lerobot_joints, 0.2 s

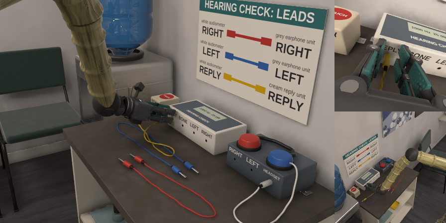R joints 112 -6 15 84 46 54 151, 1000 -116 61, 86 -37 -36, -40 -92 -2, 28. Torso joints 638. Camera 112 -747 516, 76 53 -38, 58 -81 1
{"j1.pos": 111.5, "j2.pos": -5.9, "j3.pos": 14.7, "j4.pos": 83.7, "j5.pos": 46.0, "j6.pos": 54.5, "j7.pos": 150.9, "grip.pos": 25, "t1.pos": 637.8}

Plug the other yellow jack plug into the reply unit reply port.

{"j1.pos": 113.5, "j2.pos": -5.5, "j3.pos": 14.8, "j4.pos": 86.4, "j5.pos": 43.9, "j6.pos": 53.4, "j7.pos": 151.0, "grip.pos": 25, "t1.pos": 638.1}
